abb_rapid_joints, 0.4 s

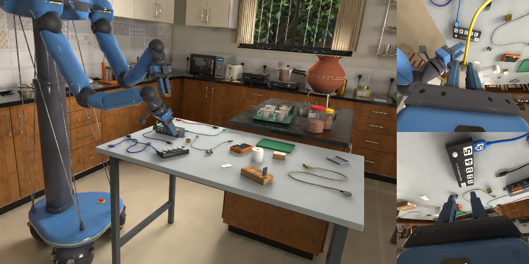R joints 3 25 82 27 -85 -51, 659 -146 125, 35 44 -83, -78 63 0, 36. L joints -28 37 97 5 -110 -8, 593 -83 294, 32 -27 -91, 64 77 0, 19. Torso joints 705. Base. Camera 1100 -1439 556, -23 93 -30, 96 26 6
T_ROB_R: MoveAbsJ [3.2,24.9,81.6,27.2,-85.3,-51.1], vmax, fine, tool0;
T_ROB_R: g_MoveTo 35.7;
T_ROB_L: MoveAbsJ [-28.3,36.9,97.4,5.2,-109.6,-8.3], vmax, fine, tool0;
T_ROB_L: g_MoveTo 18.6;
Set_torso [705.4];
Set_base [0.0,0.0,0.0];

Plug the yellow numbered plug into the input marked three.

T_ROB_R: MoveAbsJ [3.2,24.8,81.1,27.2,-84.8,-51.3], vmax, fine, tool0;
T_ROB_L: MoveAbsJ [-28.2,36.0,99.1,5.7,-109.7,-8.1], vmax, fine, tool0;
T_ROB_L: g_MoveTo 0.0;
Set_base [0.0,-0.1,0.0];
